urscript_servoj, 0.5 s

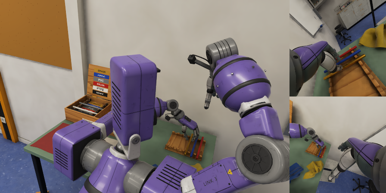R joints 34 140 53 94 -52 91 -139, 375 -189 458, 0 0 -100, 100 0 0, 96, tips 15 -12 123, 21 106 124, 4 106 125, -13 107 122. L joints 117 14 -79 60 111 -58 -44, 622 -78 64, 3 -19 -98, -15 97 -19, 17, tips 15 -31 125, 21 -62 126, 4 -63 126, -13 -63 122. Torso joints 329. Base. Camera -312 -315 787, 76 46 -46, 54 -84 6
servoj([0.5859, 2.4435, 0.9229, 1.6430, -0.9020, 1.5810, -2.4268]) # right
rq_move(0) # right
set_thumb([0.015, -0.012, 0.123]) # right
set_index([0.021, 0.106, 0.124]) # right
set_middle([0.004, 0.106, 0.125]) # right
set_ring([-0.013, 0.107, 0.122]) # right
servoj([2.0381, 0.2530, -1.3770, 1.0504, 1.9434, -1.0068, -0.7718]) # left
rq_move(211) # left
set_thumb([0.015, -0.031, 0.125]) # left
set_index([0.021, -0.062, 0.126]) # left
set_middle([0.004, -0.063, 0.126]) # left
set_ring([-0.013, -0.063, 0.122]) # left
set_torso([0.329])
set_base([0.000, 0.000, 0.0000])

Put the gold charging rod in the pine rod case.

servoj([2.0136, 0.2531, -1.3767, 1.0497, 1.9315, -0.9908, -0.7844]) # left
set_thumb([0.015, -0.030, 0.125]) # left
set_base([0.000, 0.000, -0.0001])
